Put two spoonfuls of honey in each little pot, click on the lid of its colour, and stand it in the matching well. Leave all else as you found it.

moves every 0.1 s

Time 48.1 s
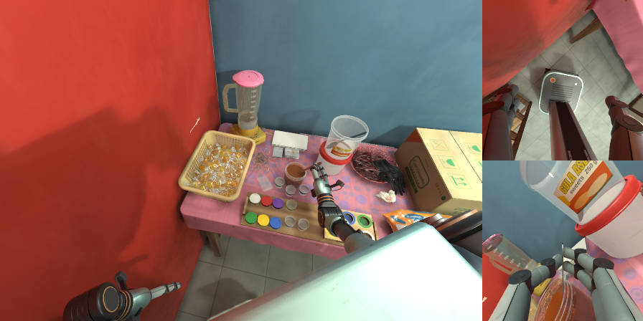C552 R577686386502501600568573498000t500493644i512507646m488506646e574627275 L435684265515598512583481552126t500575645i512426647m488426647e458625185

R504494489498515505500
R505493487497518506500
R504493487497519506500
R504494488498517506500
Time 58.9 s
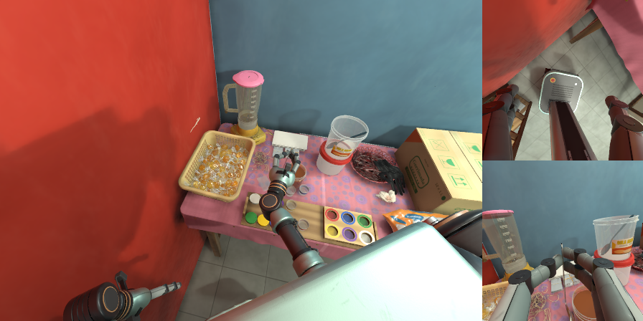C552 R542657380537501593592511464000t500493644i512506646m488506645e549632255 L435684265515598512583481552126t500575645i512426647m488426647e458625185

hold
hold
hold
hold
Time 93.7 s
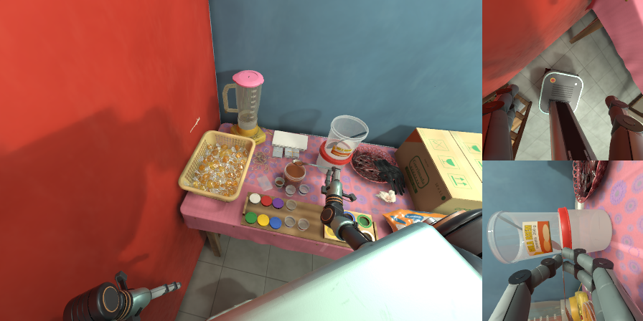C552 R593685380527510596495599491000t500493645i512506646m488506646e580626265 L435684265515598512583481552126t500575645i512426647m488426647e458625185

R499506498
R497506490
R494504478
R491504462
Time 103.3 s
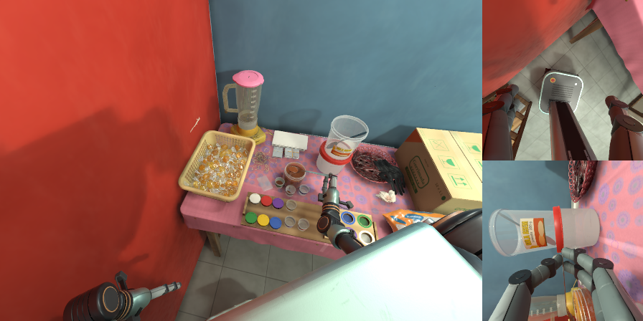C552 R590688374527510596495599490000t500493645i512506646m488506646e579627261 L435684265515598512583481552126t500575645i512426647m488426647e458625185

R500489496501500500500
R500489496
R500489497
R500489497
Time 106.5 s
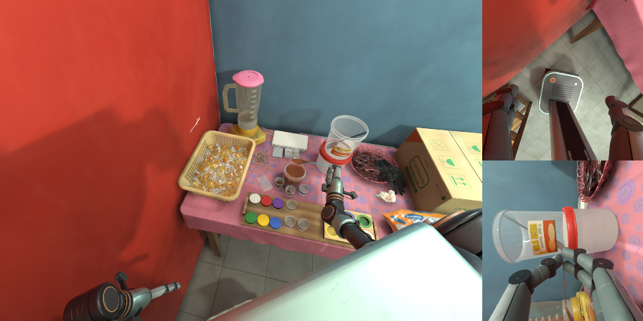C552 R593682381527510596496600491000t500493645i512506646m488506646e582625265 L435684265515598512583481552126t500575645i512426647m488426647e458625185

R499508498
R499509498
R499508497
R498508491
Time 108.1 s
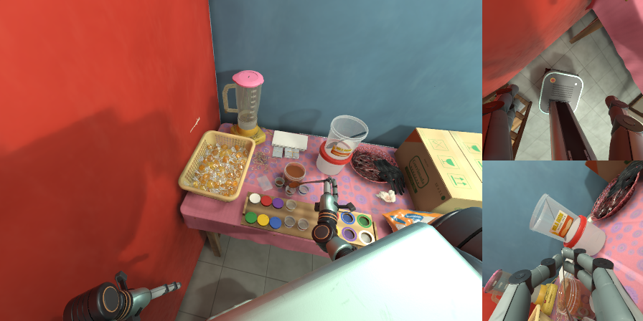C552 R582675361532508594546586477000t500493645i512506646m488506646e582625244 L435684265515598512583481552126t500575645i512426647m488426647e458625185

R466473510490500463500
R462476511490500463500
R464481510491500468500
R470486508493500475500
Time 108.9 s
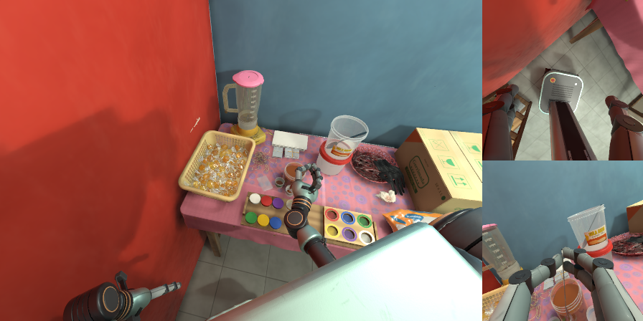C552 R561661367536503593588531465000t500493645i512506646m488506646e566630244 L435684265515598512583481552126t500575645i512426647m488426647e458625185

R491491501498500494500
R491490501498499493500
R491491502498499493500
R491491502498500494500
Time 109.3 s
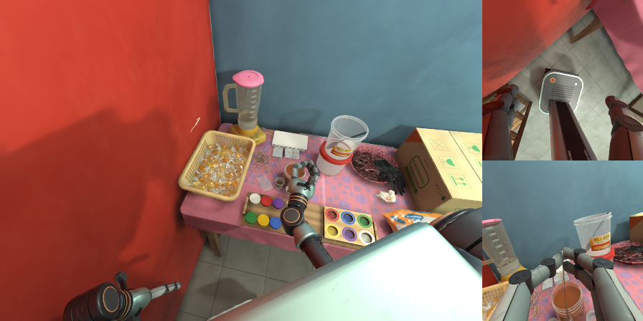C552 R556657368536502593591520464000t500493645i512506646m488506646e564630244 L435684265515598512583481552126t500575645i512426647m488426647e458625185

R491491502499500494500
R492491502499500494500
R494494501499500496500
hold
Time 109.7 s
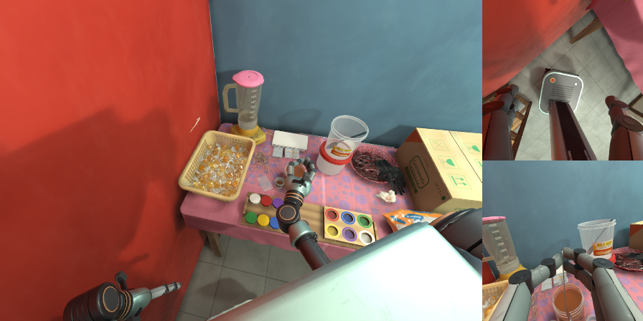C552 R554655369536501593592513464000t500493645i512506646m488506646e561631244 L435684265515598512583481552126t500575645i512426647m488426647e458625185

hold
hold
hold
hold
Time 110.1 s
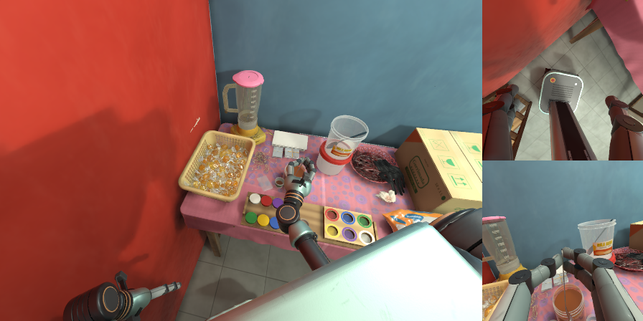C552 R554655369536501593592513464000t500493645i512506646m488506646e560631244 L435684265515598512583481552126t500575645i512426647m488426647e458625185

hold
hold
hold
hold
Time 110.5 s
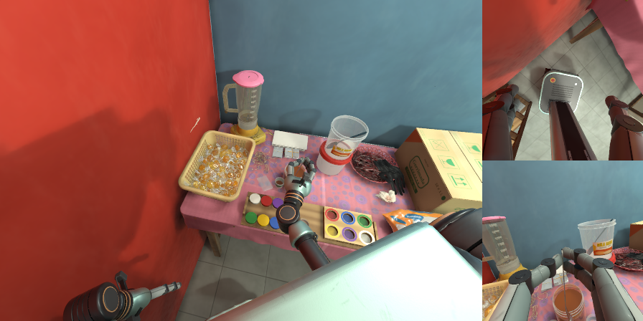C552 R554655369536501593592513464000t500493645i512506646m488506646e560631244 L435684265515598512583481552126t500575645i512426647m488426647e458625185

R505496498501500503500
R512493496502500508500
R522496493505500516500
R532503490507500522500
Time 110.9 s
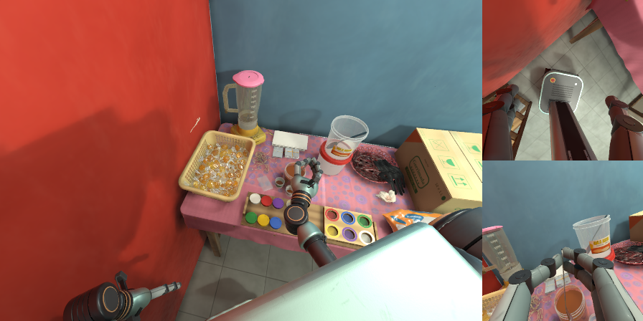C552 R560654367536502593589529465000t500493645i512506646m488506646e566630242 L435684265515598512583481552126t500575645i512426647m488426647e458625185

R539511488508500528500
R543517487509500533500
R540523488510501534500
R538529489510501536500
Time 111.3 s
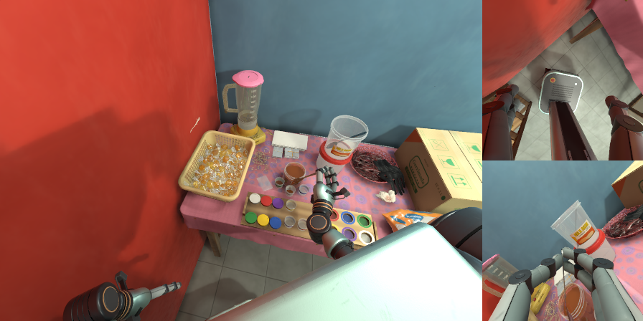C552 R577662362534506594566570472000t500493645i512506646m488506646e582624241 L435684265515598512583481552126t500575645i512426647m488426647e458625185

R533533490510500535500
R527535491510500534500
R521536493509501533500
R515535495508500532500
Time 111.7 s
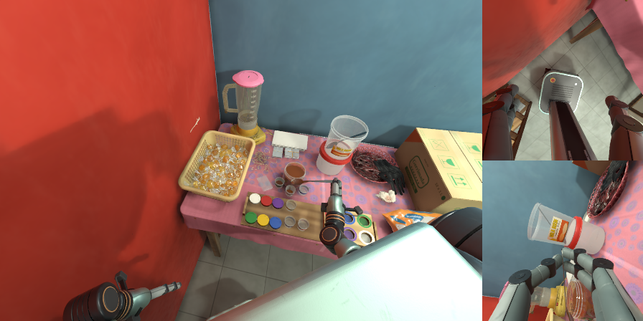C552 R588677359530509595525595483000t500493645i512506646m488506646e587622243 L435684265515598512583481552126t500575645i512426647m488426647e458625185

R509533497508500529500
R505531498507500526500
R502523499505500520500
R501516500504500515500
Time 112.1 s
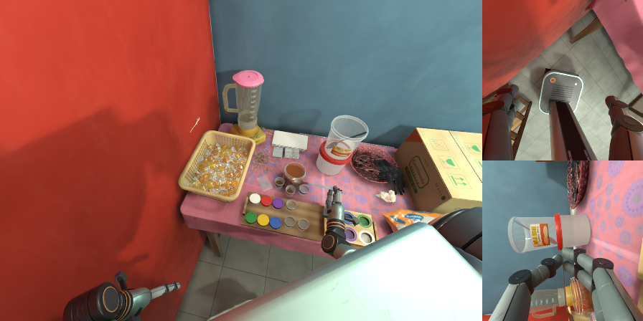C552 R590688359527510596495600491000t500493645i512506646m488506646e583625248 L435684265515598512583481552126t500575645i512426647m488426647e458625185

R502507519502501508500
R505500543500501502500
R505487548497500491500
R502477536494500480500
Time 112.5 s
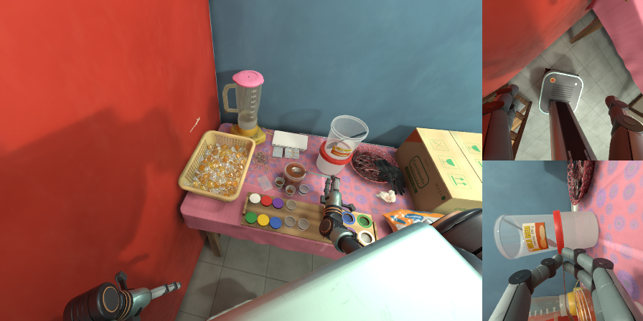C552 R592687373527510596497600491000t500493645i512506646m488506646e580627260 L435684265515598512583481552126t500575645i512426647m488426647e458625185

R500479519494500482500
hold
R500497498
hold
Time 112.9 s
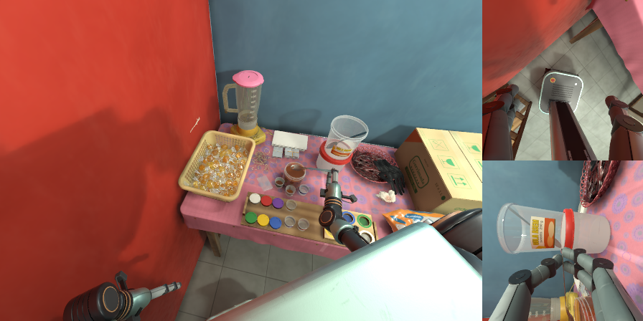C552 R592683377529510595508599487000t500493645i512506646m488506646e581626261 L435684265515598512583481552126t500575645i512426647m488426647e458625185

hold
hold
hold
hold
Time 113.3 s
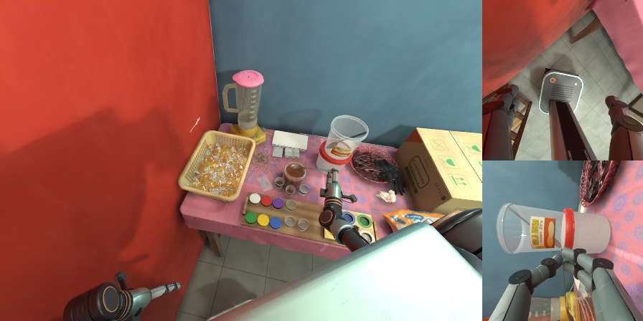C552 R592683377529510595508599487000t500493645i512506646m488506646e581626261 L435684265515598512583481552126t500575645i512426647m488426647e458625185

hold
hold
R493490502497500486500
R485482504493500472500
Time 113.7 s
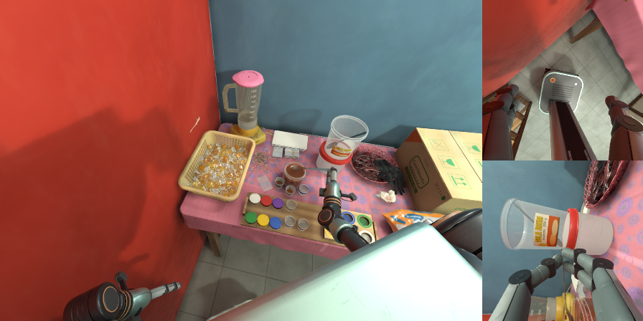C552 R590681378530509595521596484000t500493645i512506646m488506646e581626261 L435684265515598512583481552126t500575645i512426647m488426647e458625185

R480484505491500467500
R478495505491500469500
R478502505492500472500
R479503505494500476500
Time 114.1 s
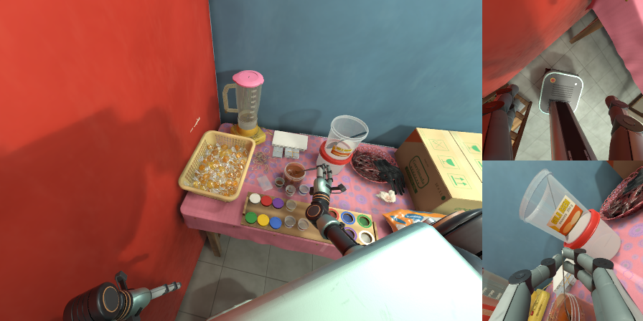C552 R581679380533507594559576473000t500493645i512506646m488506646e575628262 L435684265515598512583481552126t500575645i512426647m488426647e458625185

R484502504496500485500
R492501501499500496500
R503502498502499507500
R513503495505499517500
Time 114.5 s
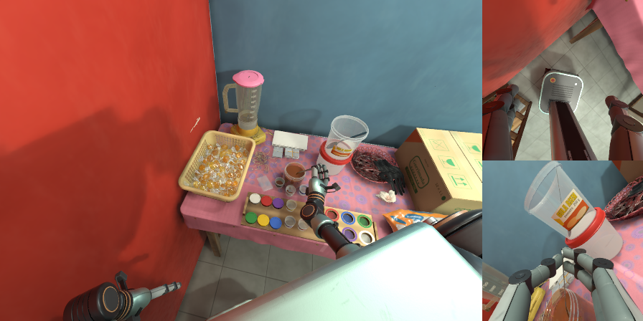C552 R580681381533507594560575473000t500493645i512506646m488506646e572629263 L435684265515598512583481552126t500575645i512426647m488426647e458625185

R521507493507500526500
R524512492509500532500
R522514493509500534500
R516513494509500532500
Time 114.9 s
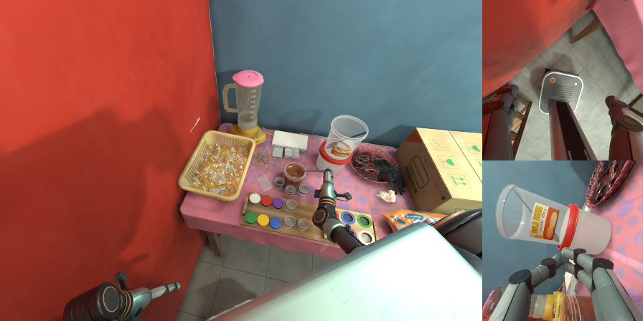C552 R588686378529510595521596484000t500493645i512506646m488506646e577627263 L435684265515598512583481552126t500575645i512426647m488426647e458625185

R509510493508500527500
R503508491506501520500
R500504490503501513500
R499497492
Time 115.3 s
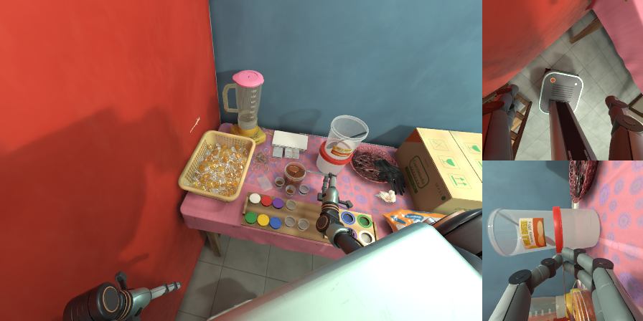C552 R590689375528510596496599491000t500493645i512506646m488506646e578627263 L435684265515598512583481552126t500575645i512426647m488426647e458625185

R500491494501500502500
R500489495
R500489496
R499489497
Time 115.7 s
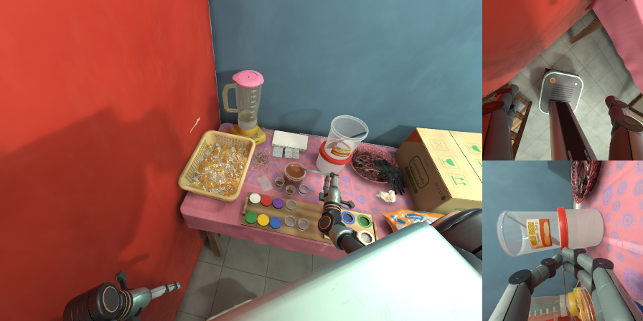C552 R590685373527510596495599491000t500493645i512506646m488506646e580626259 L435684265515598512583481552126t500575645i512426647m488426647e458625185

R500489497
R500489498
R500489498
R500489499
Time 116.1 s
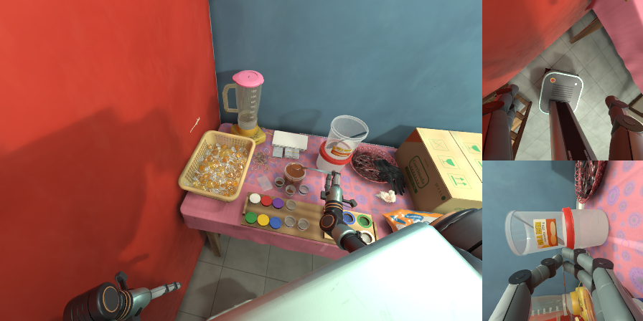C552 R590681373527510596495599491000t500493645i512506646m488506646e583625256 L435684265515598512583481552126t500575645i512426647m488426647e458625185

R500489499
R500489500
R501489500
R501489501
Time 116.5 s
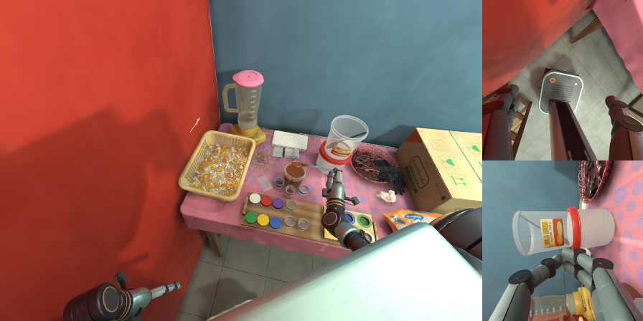C552 R590677373528510596495599491000t500493645i512506646m488506646e586624255 L435684265515598512583481552126t500575645i512426647m488426647e458625185

R501489501
R501489502
R501489503
R502490504
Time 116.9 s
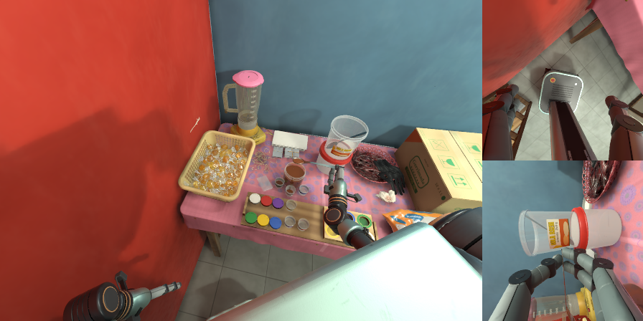C552 R591673374527510596495599491000t500493645i512506646m488506646e589622254 L435684265515598512583481552126t500575645i512426647m488426647e458625185

R502491505
R502493506
R501495507
R502498508
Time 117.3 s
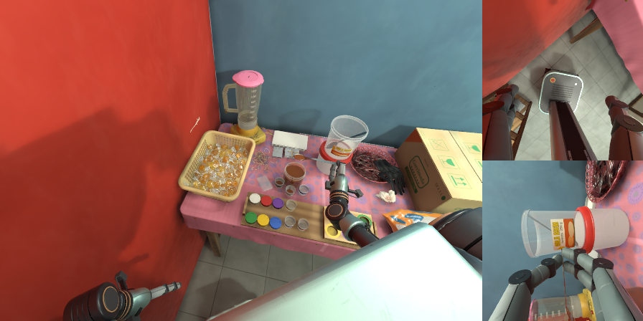C552 R592671377527510596495599491000t500493645i512506646m488506646e590622256 L435684265515598512583481552126t500575645i512426647m488426647e458625185

R502502508
R502505506
R501507505
R500508504
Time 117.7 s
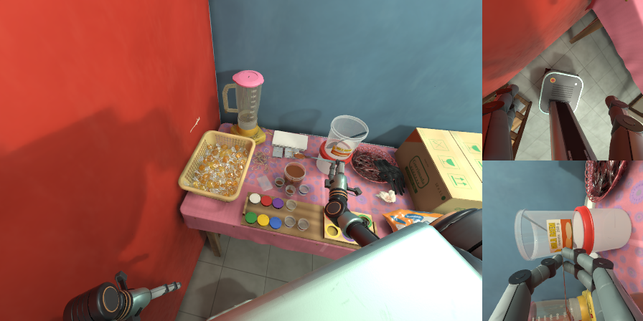C552 R593673380527510596495600491000t500493645i512506646m488506646e588623259 L435684265515598512583481552126t500575645i512426647m488426647e458625185

R500509503
R500508502
R501508501
R501508501
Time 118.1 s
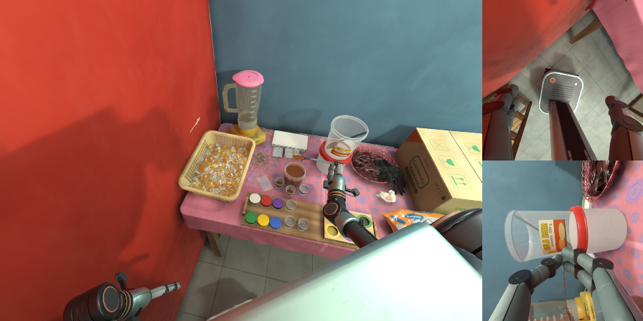C552 R593677381527510596495600491000t500493645i512506646m488506646e585624262 L435684265515598512583481552126t500575645i512426647m488426647e458625185

R500509500
R499509499
R499509499
R500509499
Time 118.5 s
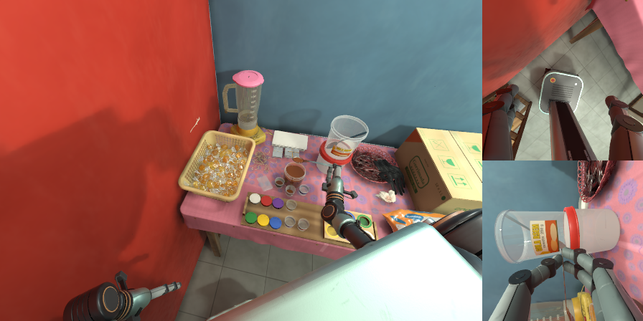C552 R593681382527510596495600491000t500493645i512506646m488506646e583625264 L435684265515598512583481552126t500575645i512426647m488426647e458625185

R500509499
R500509498
R499509497
R499508497
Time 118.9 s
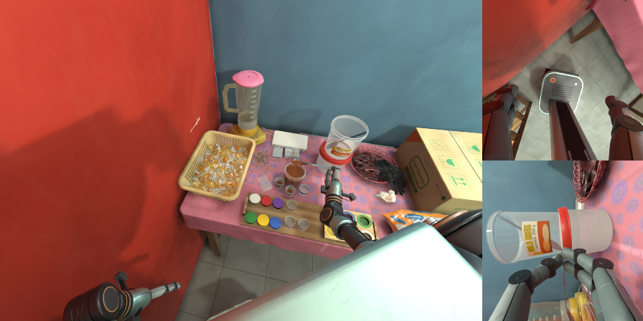C552 R593686381527510596495600491000t500493645i512506646m488506646e580626266 L435684265515598512583481552126t500575645i512426647m488426647e458625185

R498507492
R495505481
R491504466
R488504452
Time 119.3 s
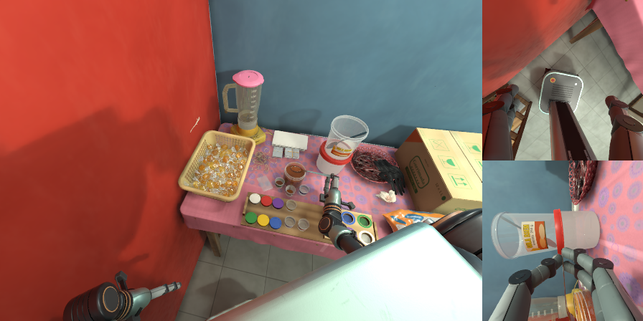C552 R591689371528510596495599491000t500493645i512506646m488506646e579627261 L435684265515598512583481552126t500575645i512426647m488426647e458625185

R488503450
R492502466
R496497484499499496500
R498488496497499488500
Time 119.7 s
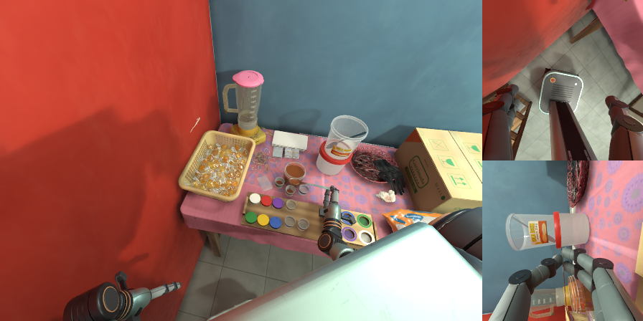C552 R588689359527510596499599490000t500493645i512506646m488506646e580626249 L435684265515598513583481552126t500575645i512426647m488426647e458625185

R496479500494500479500
R491472502492500471500
R486469503491500467500
R480468505491500465500
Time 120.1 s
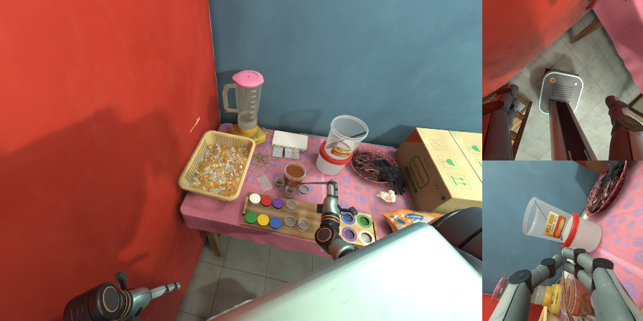C552 R584677360531509594539590478000t500493645i512506646m488506646e583624244 L435684265515598512583481552126t500575645i512426647m488426647e458625185

R474470507491500464500
R467473509490500463500
R462476511490500463500
R463480510491500467500
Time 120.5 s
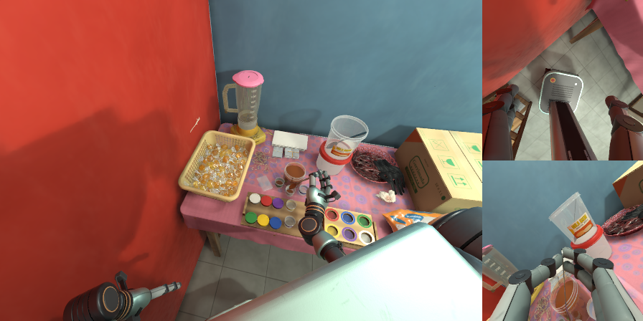C552 R570667364535505593577554468000t500493645i512506646m488506646e575627243 L435684265515598512583481552126t500575645i512426647m488426647e458625185

R469486508493500474500
R478489505495499482500
R486490503497499489500
R491490502498500492500
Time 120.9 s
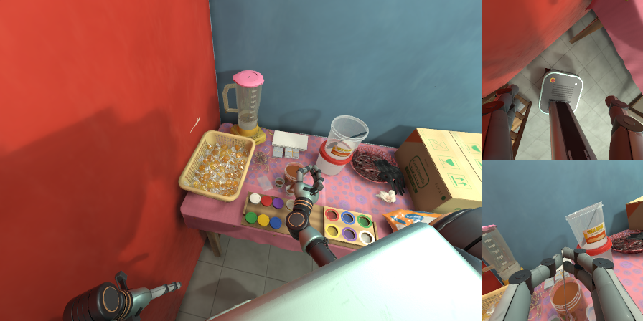C552 R561662367536503593588532465000t500493645i512506646m488506646e567630244 L435684265515598512583481552126t500575645i512426647m488426647e458625185

R492490502498500493500
R491490502498500494500
R491490502499499494500
R491490502499500494500
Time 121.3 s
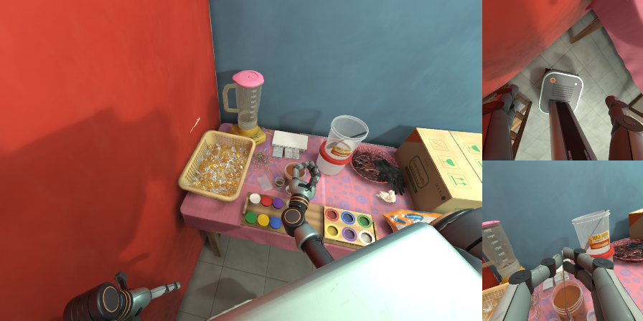C552 R558658368536502593591523465000t500493645i512506646m488506646e564630244 L435684265515598512583481552126t500575645i512426647m488426647e458625185

R491491502498500493500
R491491502498500493500
R491492502498500494500
R493494501499500496500
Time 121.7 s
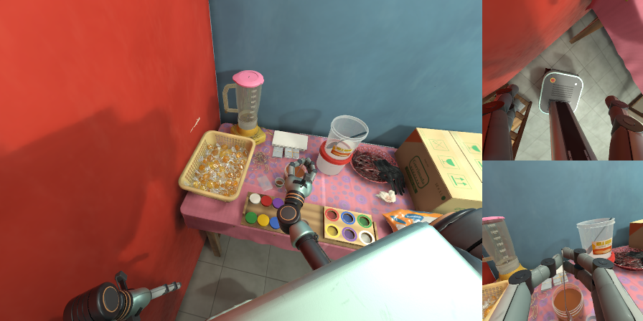C552 R554655369537501593592513464000t500493645i512506646m488506646e561631244 L435684265515598512583481552126t500575645i512426647m488426647e458625185

hold
R500499499
hold
hold
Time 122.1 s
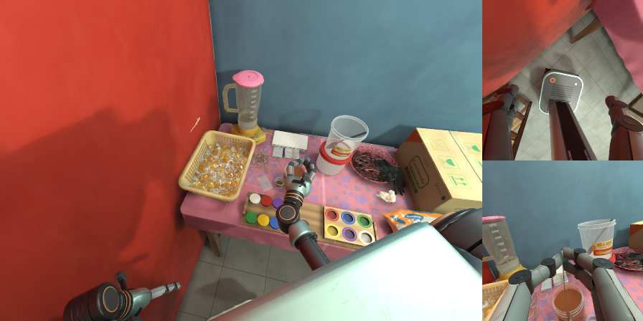C552 R554655369536501593592513464000t500493645i512506646m488506646e560631244 L435684265515598512583481552126t500575645i512426647m488426647e458625185

hold
hold
hold
hold
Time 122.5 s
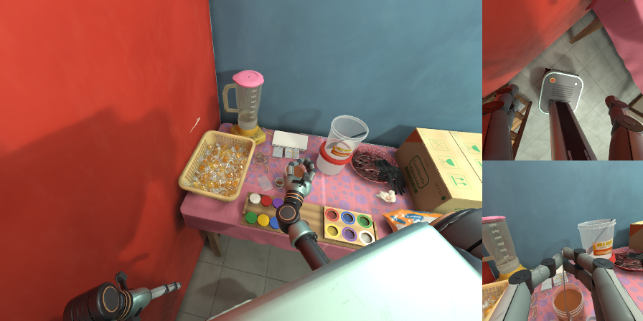C552 R554655369536501593592513464000t500493645i512506646m488506646e560631244 L435684265515598512583481552126t500575645i512426647m488426647e458625185

hold
hold
R505496498501500503500
R512493496502500508500
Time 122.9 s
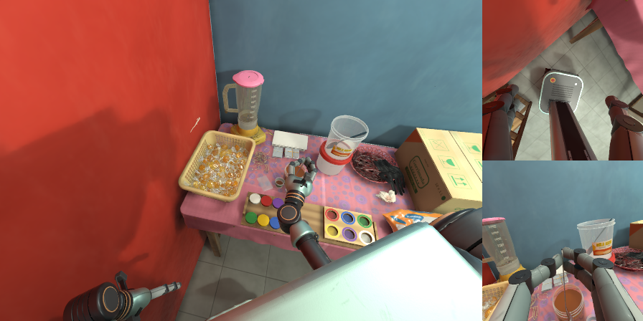C552 R555654368536501593592516464000t500493645i512506646m488506646e561631244 L435684265515598512583481552126t500575645i512426647m488426647e458625185

R522496493505500516500
R531502490507500523500
R539510488508500528500
R542517487509500532500
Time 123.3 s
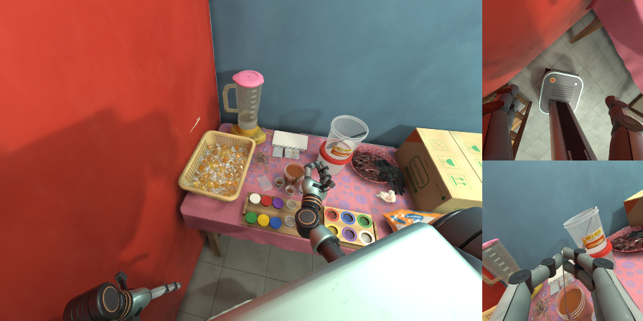C552 R569656365535505594581549467000t500493645i512506646m488506646e574627241 L435684265515598512583481552126t500575645i512426647m488426647e458625185

R542524488510500535500
R538529489510501536500
R532532490510501535500
R526534491509500533500
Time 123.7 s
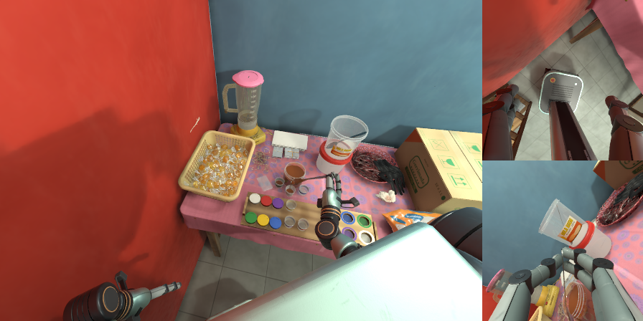C552 R583669360532508594546586477000t500493645i512506646m488506646e586622242 L435684265515598512583481552126t500575645i512426647m488426647e458625185

R521536493509500532500
R516536495509501532500
R509533497508501529500
R505530498507500526500
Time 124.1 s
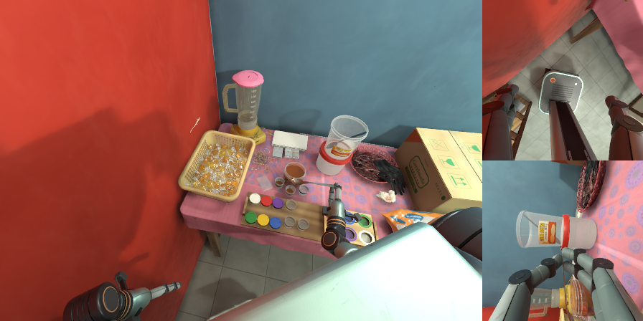C552 R590684359528509595505599489000t500493645i512506646m488506646e585624246 L435684265515598512583481552126t500575645i512426647m488426647e458625185

R501522499505500520500
R500517500504500515500
R502508519502500508500
R506500543500500501500
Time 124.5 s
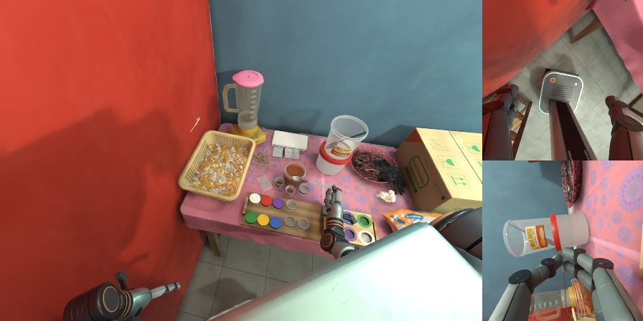C552 R591690364526509596488599494000t500493645i512506646m488506646e581626252 L435684265515598513583481552126t500575645i512426647m488426647e458625185

R505487549497500491500
R502477536494500481500
R500479519495500483500
R500489505497500492500
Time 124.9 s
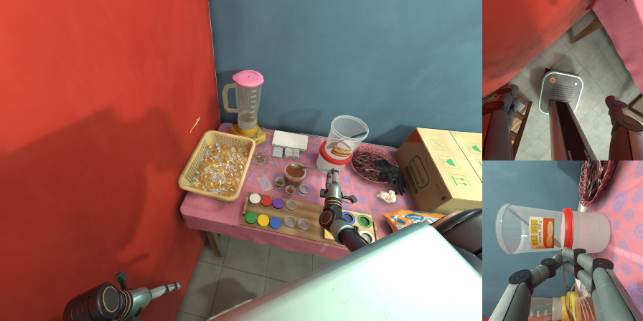C552 R592684377528510595508599487000t500493645i512506646m488506646e581626261 L435684265515598512583481552126t500575645i512426647m488426647e458625184

hold
hold
hold
R499499500
